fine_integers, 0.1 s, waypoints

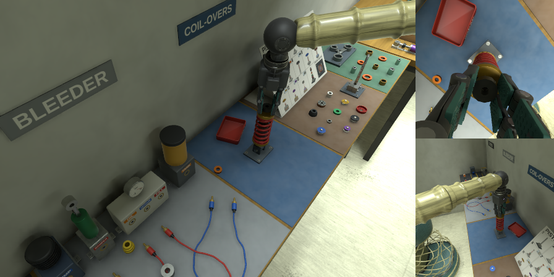R 771 -232 229, 1 0 -100, -84 -55 0, 28. Camera 429 372 818, 48 -47 -74, -71 -70 -1
77141,-23185,22894,27634,-14939,107,2814

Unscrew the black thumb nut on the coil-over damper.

77168,-23235,22956,30309,-8194,-32,46
